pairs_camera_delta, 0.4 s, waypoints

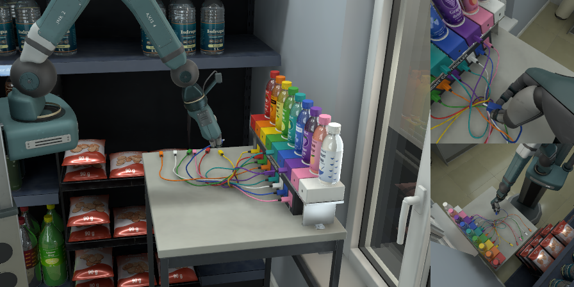R 2 -6 1532, 16 46 87, 32 81 -49, 1, tips 16 35 124, 16 59 125, 6 45 62. Base. Camera 752, 1 -92 -39

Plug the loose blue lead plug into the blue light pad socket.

position x=+86 y=+37 z=-15 rotation rx=+1.6 ry=+7.4 rz=+5.5 grip=-1 thumb thumb_x=+1 thumb_y=+18 thumb_z=-7 index index_x=+3 index_y=-18 index_z=-7 middle middle_x=+0 middle_y=+0 middle_z=+0 | base forward=+0 left=+0 turn_left=+0.0
